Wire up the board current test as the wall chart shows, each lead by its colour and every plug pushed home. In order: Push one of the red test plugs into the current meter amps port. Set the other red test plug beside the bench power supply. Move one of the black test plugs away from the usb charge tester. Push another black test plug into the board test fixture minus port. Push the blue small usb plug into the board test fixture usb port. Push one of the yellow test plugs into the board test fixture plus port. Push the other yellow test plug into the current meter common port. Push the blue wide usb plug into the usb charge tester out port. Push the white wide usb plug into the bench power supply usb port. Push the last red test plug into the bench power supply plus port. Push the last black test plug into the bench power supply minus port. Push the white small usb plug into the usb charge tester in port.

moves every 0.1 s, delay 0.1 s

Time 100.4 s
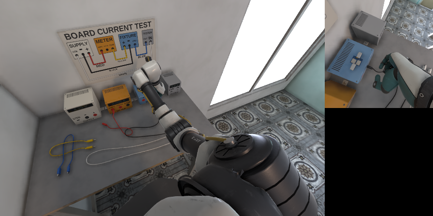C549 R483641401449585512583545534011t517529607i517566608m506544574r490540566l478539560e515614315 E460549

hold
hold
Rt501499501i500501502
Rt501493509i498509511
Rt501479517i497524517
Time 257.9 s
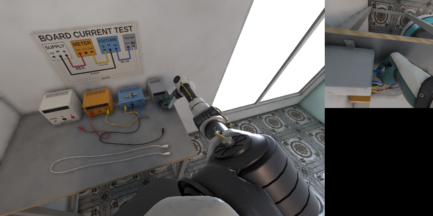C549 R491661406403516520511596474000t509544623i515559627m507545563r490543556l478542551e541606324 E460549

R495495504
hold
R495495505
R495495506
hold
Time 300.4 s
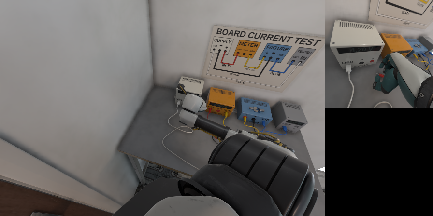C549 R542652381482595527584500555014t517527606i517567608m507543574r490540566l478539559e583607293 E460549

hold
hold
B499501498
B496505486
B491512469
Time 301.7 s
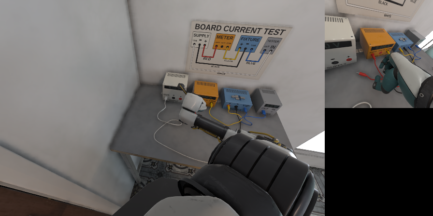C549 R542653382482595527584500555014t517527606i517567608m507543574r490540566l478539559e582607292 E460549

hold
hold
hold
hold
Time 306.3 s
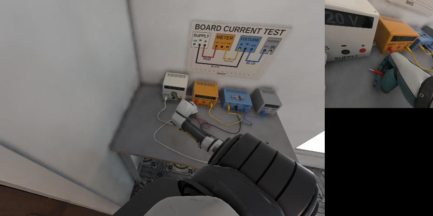C549 R535673392479595525578500563004t518531605i519556607m507543574r490540566l478539559e561623291 E460549

R499499499t501510497i501493497m500500497r500500497
R500495499t501509497i502492497m500500497r500500497l501500497
R500485499i502491496m500500497r500500497
R499471499t501506498i501494497m500500497l500500498
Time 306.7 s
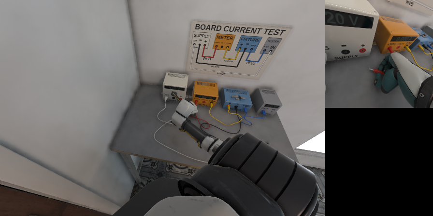C549 R535672392480595525578500563000t518535605i519556608m507544570r490540562l479540556e561623291 E460549

R498461499500504500500t500503499i499496498m500500497r500500497l500500498
R496457498498509502500m500500497l500500498
R493466498497514503500t501505497i501495497m500500497r500501497l500501498
R491484497497517504500t501506497i501493496m500500497l500501498
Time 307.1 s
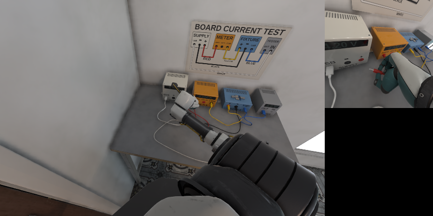C549 R534657391480594526583503556001t518534606i519556608m507544566r490540559l479540553e565619295 E460549

R490498497497519504500t501507497m500501498
R490502496497519504500t500504499i501496498m500501498r500501499l500501499
R490502496497520505500t500503499
R491502496497519505500r500501499
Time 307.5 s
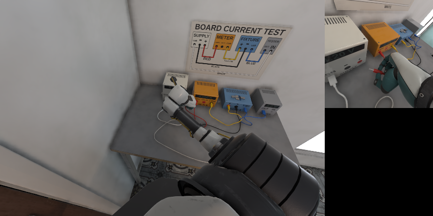C549 R531656390481594527594510532001t518534606i519556608m507545563r490541557l478541551e555622298 E460549

R491502496498519505500r499501499
R491502496499519505500
R491502496499519505500
R491502496499519505500
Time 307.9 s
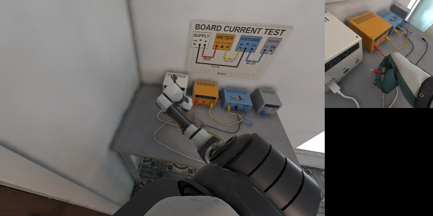C549 R527657389482594530598518505001t517534606i519556608m507545563r490542556l478541551e546623301 E460549

R491503496499519505500
R492505498500519505500
R494509502500514504500
R498514507500507502500
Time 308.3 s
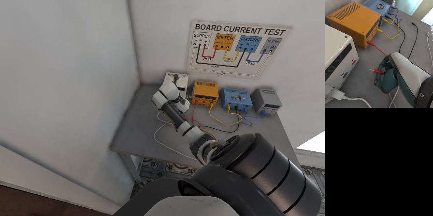C549 R524660389483592534594525479001t517534606i519556608m507545563r490542556l478541551e539623304 E460549

R501512508500503501500
R501506505
Rt501504498r500501500
hold
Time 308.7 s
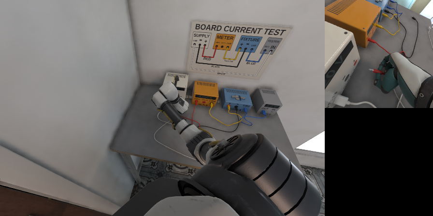C549 R524664391484592535593526474001t517534606i519556608m507545563r490542556l478541551e536622306 E460549

hold
hold
hold
R500498498
hold
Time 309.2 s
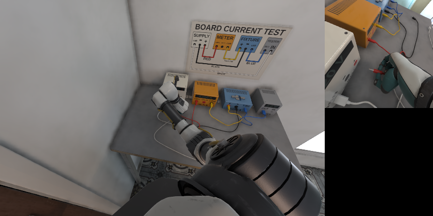C549 R524664391484592535593526475001t518534606i519556608m507545563r490543556l478541551e536622306 E460549

hold
hold
R500498501i501495497
R500499502t501507497i501493496
R500499503
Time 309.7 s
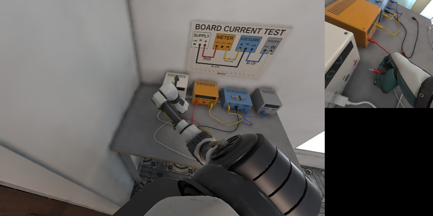C549 R525664392484592535593526475001t518534606i519556608m507545563r490543556l478541551e536622306 E460549

R501499502t501508497i501492496
R501499502
R501499502
R500498501501500500500
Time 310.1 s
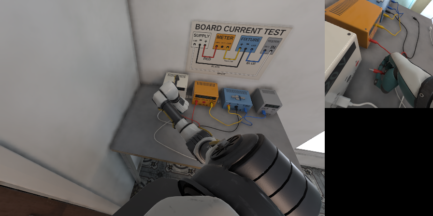C549 R525665393483592535593526475001t518535606i519556608m507545563r490543556l478541551e535622307 E460549

R500498500
hold
hold
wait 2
R501499507504503499500
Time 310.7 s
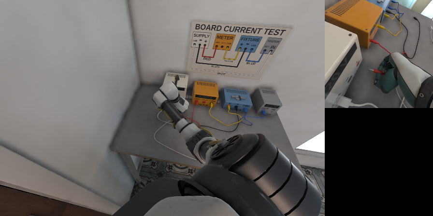C549 R525665393483592536593526475001t518535606i519556608m507545563r490543556l478541551e535621307 E460549

R503499515508506498500
R503499517507505499500
R502498513
R502498509
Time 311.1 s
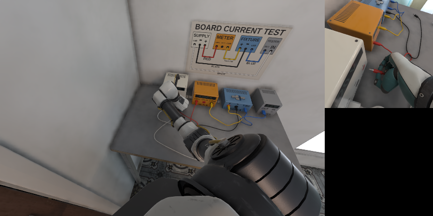C549 R526665399487589543592527472001t518535606i519556608m507545563r490543556l478541551e533620309 E460549

R502497507
R501498506
R501497505
R501498504
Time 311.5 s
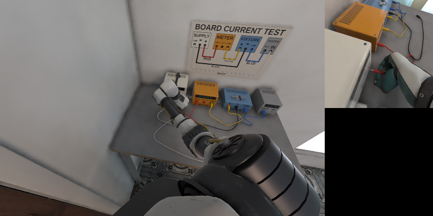C549 R527665403487589543592527472001t518535606i519556608m507545563r490543556l478541551e532619311 E460549

R501498503
hold
hold
Rt502509496i502490495
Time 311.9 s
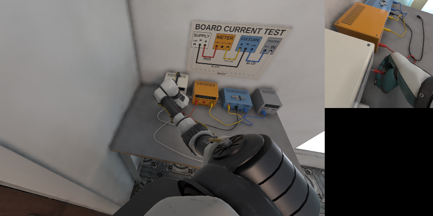C549 R527665404487589543592527472001t517535606i519556608m507545563r490543556l478541551e531618313 E460549

Rt502511494i502489493
Rt503513493i503487492
Rt503514492i503486491
Rt503516491i503485490
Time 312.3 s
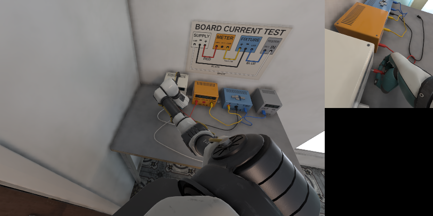C549 R527665404487589543592527472000t517535606i519556608m507545563r490543556l478541551e531618313 E460549

hold
R500498501
R500498502
hold
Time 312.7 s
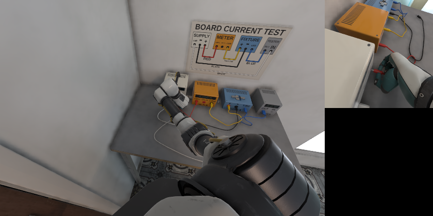C549 R528665404487589543592527472000t517535606i519556607m507545563r490543556l478541551e531618313 E460549

hold
hold
R501498504
R502498508
R502497509
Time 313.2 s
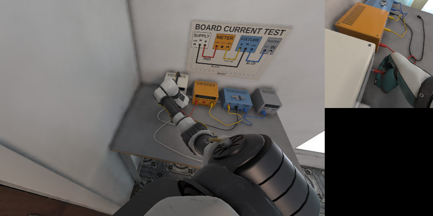C549 R528665405487589543592527472000t517535606i519556608m507545563r490543556l478541551e530617314 E460549

R501496509
R500496510
R500496511
R500496511
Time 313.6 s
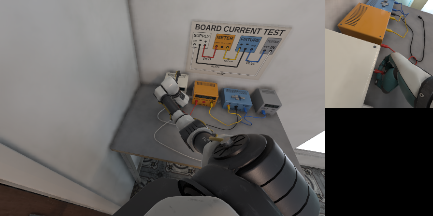C549 R528665408487589543592527471000t516536605i519556607m507545563r490543556l478541551e529615316 E460549

R500495509
R499495508501500500500
hold
hold
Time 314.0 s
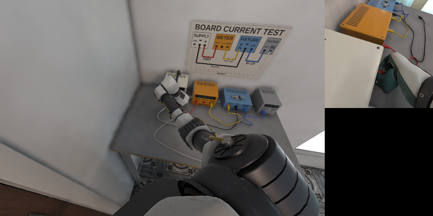C549 R528665409487589543592527471000t514536605i519556608m507545563r490543556l478541551e528614318 E460549

R499496505t504512494i503487493
R498495502t501504498i501495498
Rt500499500i500501500
R498496502t500496501i500503499
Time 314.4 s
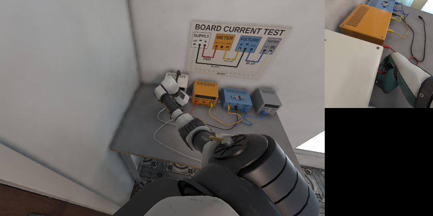C549 R528665409487589543592527471000t514536605i518557608m507545563r490543556l478541551e528615317 E460549

Rt500494501i500504499
R498496498t501493501i499507499m500499505r500499502l500499501
R500484493t502496500i499507500m500498507r500498506l501498505
R504471488499499498500t503498500m500498508r500499505l500499504
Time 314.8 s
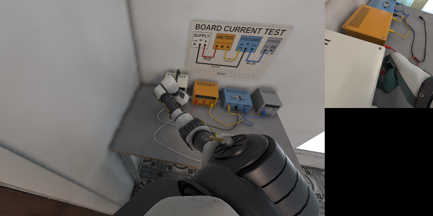C549 R528664409487589544592527471008t514531606i518562607m507544564r490543557l478541551e528615316 E460549

R515466478498497496500i500501500m499500506r500499503l500499503
R526472469497495494500i500499500m499501504r500500502l500500502
R535481462496494493500m500501503r500500502
R538491460496493492500r500500502l501500502
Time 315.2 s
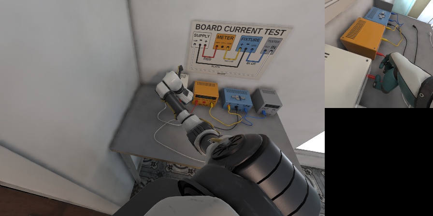C549 R534653401490591541594522474011t517529606i517566607m506543572r490541562l478539556e539617312 E460549

R539501460496493491500i500499500r500500502
R537509461496493491500r500500502l500500502
R536515462496493492500l500500502
R532517466497494493500r500499501
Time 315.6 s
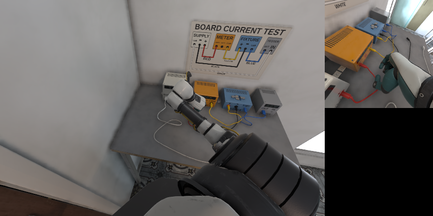C549 R549653385497593536598510483011t517529606i517565607m507543574r490541564l478539558e562617301 E460549

R525515473497495494500r500499501
R517512481498497496500
R508506491499498497500
R501501497
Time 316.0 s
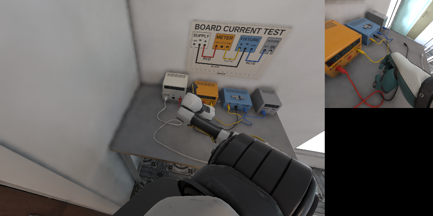C549 R560660374502595532599501490011t517529606i517565607m507543574r490540566l478539560e576612293 E460549

hold
hold
hold
hold
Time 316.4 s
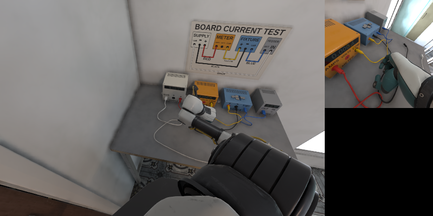C549 R560660373503595532600500491011t517529606i517565607m507543574r490540566l478539560e577612292 E460549

R499499500
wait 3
B498499496
B491498484
B482495468
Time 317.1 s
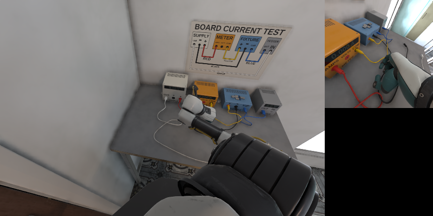C549 R561660373503595532600500491011t517529606i517565607m507543574r490540566l478539560e577612292 E460549

B473493452
B466492440
R502498497 B462491432
B462491432
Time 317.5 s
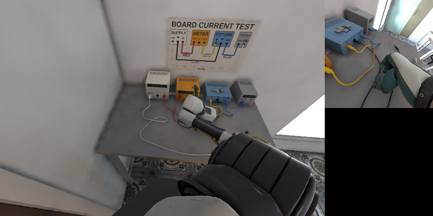C549 R561661372503595532600500491011t517529606i517565607m507543574r490540566l478539560e579612291 E460549

B463492435
B468493444
B475494455
B485496472
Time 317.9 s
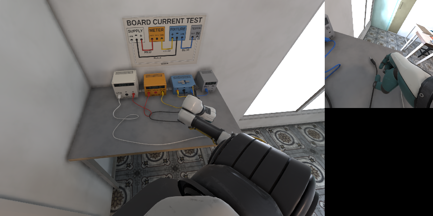C549 R560660373503595532600500491011t517529606i517565607m507543574r490540566l478539560e575613292 E460549

B494498488
hold
hold
hold
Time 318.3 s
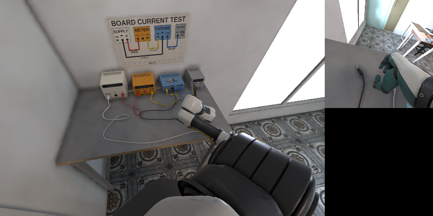C549 R559660373503595532600500491011t517529606i517565607m507543574r490540566l478539560e575613293 E460549

hold
hold
hold
hold
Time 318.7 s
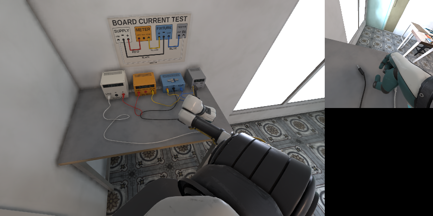C549 R560660373503595532600500491011t517529606i517565607m507543574r490540566l478539560e577613292 E460549

hold
R499503500t500499500i500501500
R499507500
R499506500
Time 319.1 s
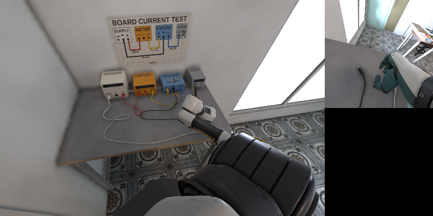C549 R560661373503595532600500491011t517529606i517565607m507543574r490540566l478539560e576613292 E460549

R499501500
hold
hold
hold
R499501505500506500500
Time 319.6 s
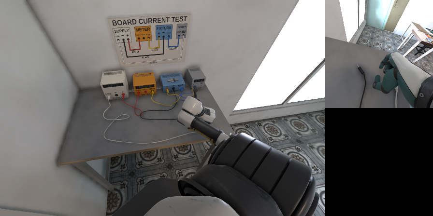C549 R560663373503595532600500491012t517528606i517566608m507543574r490540566l478539560e575614291 E460549

R498504512500512500500
R497506517500516500500
R496507519500518500500
R496507520500519500500
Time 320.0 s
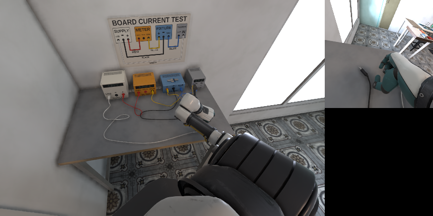C549 R560665377507595531597500477012t517528606i517566608m507543574r490540566l478539560e566618295 E460549

R497507519500519499500
R497505515500515499500
R498504510501511500500
R499505505501506500500
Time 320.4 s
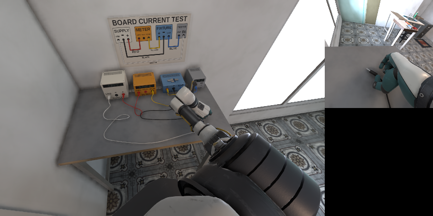C549 R560668384515595528588500453012t517528606i517566608m507543574r490540566l478539560e551619305 E460549

R499507502500504500500
R499509500
R500508500
R500506499
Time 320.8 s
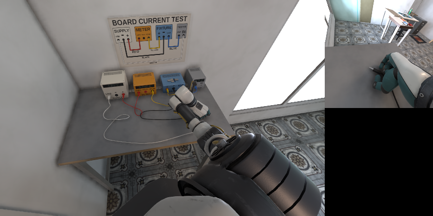C549 R560671386517595527585500447012t517528606i517566608m507543574r490540566l478539560e545619308 E460549

Rt500500501
hold
hold
Rt500504501i500496501
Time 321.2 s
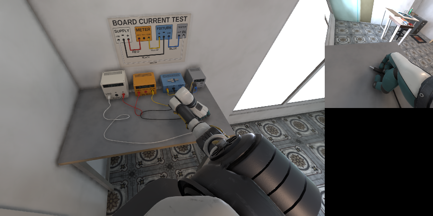C549 R560673387517595527585500447012t518528606i518566607m507543574r490540566l478539560e545619309 E460549

hold
Ri500495500
R499501498500500500500t500503500i501495500
Ri501495500
Rt499498500i500495500
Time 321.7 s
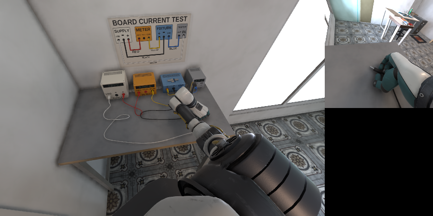C549 R560673387517595528585500447005t518532606i518561608m507543574r490540566l478539560e545619309 E460549

Rt499496500i500496500
Rt500499500i499500500
Rt500504499i500498498m500500499r500500499l501500499
Rt500508498i501495497m500500497r500500497l501500497
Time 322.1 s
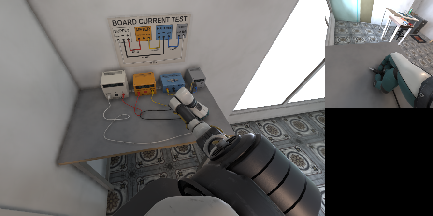C549 R560673387517595527585500447004t518531605i519557607m507543574r490540566l478539560e545619309 E460549

Rt501510497i502492496
R500500499t500508497m500500497r500500497
R500498499t500509497i501492497m500500497r500500497l501500498
R500495499i501491496m500500497l501500498
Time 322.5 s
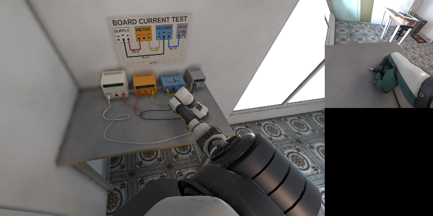C549 R560673387517595527585500447000t518535605i520556606m507544571r490540563l479539557e545619308 E460549

R498486499m500500497r500500497l500500498
R493475500501499500500t501505498i501494497m500500497r500501497l500500498
R481473503503497500500t501503498i500497498m500500497l500500498
R464480508506494500500m500500497r500501497l500501498
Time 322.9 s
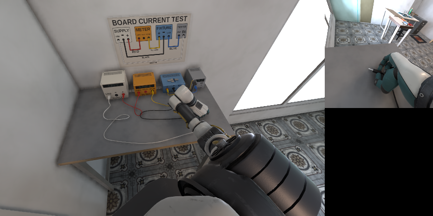C549 R559668387517595528585500448000t517535606i520556607m507544567r490540560l479540554e546618308 E460549

R452487510509493500500t501504498i501495498m500500497l500501498
R446489510510492500500i500495498m500501498r500501498
R446489507509491500500t500503499i500496498l500501499
R448490504508491500500m500501499r500502499
